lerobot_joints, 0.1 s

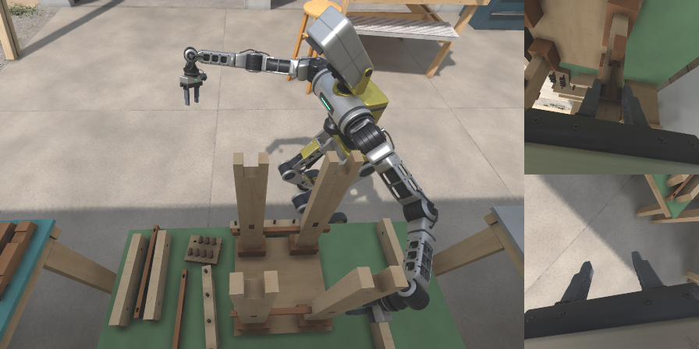R joints 83 36 -56 34 -97 91 -140, 623 -362 392, 21 35 -91, 65 65 40, 59. L joints 138 117 -120 71 96 -77 122, 296 668 310, 55 -15 -82, 26 97 0, 31. Torso joints 246. Base. Camera 621 685 1194, -20 -54 -82, -95 30 3
{"right_j1.pos": 83.4, "right_j2.pos": 36.2, "right_j3.pos": -56.1, "right_j4.pos": 34.4, "right_j5.pos": -96.6, "right_j6.pos": 91.3, "right_j7.pos": -140.0, "right_grip.pos": 54, "left_j1.pos": 138.1, "left_j2.pos": 116.9, "left_j3.pos": -120.1, "left_j4.pos": 71.4, "left_j5.pos": 95.6, "left_j6.pos": -77.4, "left_j7.pos": 122.2, "left_grip.pos": 28, "t1.pos": 246.4, "forward.pos": 0.0, "left.pos": 0.0, "turn_left.pos": 0.0}

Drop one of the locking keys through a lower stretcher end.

{"right_j1.pos": 83.4, "right_j2.pos": 36.2, "right_j3.pos": -56.1, "right_j4.pos": 34.5, "right_j5.pos": -96.6, "right_j6.pos": 91.2, "right_j7.pos": -140.0, "right_grip.pos": 54, "left_j1.pos": 140.7, "left_j2.pos": 118.0, "left_j3.pos": -123.4, "left_j4.pos": 70.4, "left_j5.pos": 94.7, "left_j6.pos": -76.0, "left_j7.pos": 120.7, "left_grip.pos": 0, "t1.pos": 246.4, "forward.pos": 0.0, "left.pos": -0.1, "turn_left.pos": 0.0}
